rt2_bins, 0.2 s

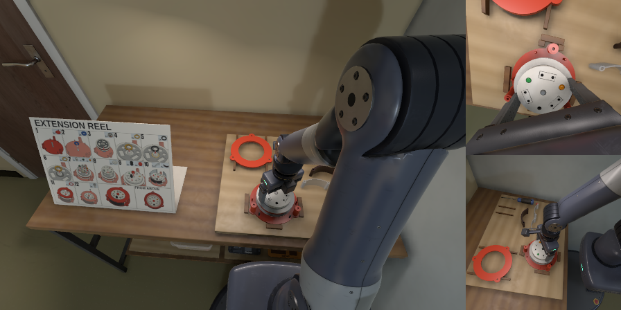R 376 47 879, 2 2 -100, 48 -87 0, 96. Base. Camera 16 159 1511, 62 5 -78, 7 -100 0

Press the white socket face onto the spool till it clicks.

0 128 129 125 128 128 128 54 128 128 128
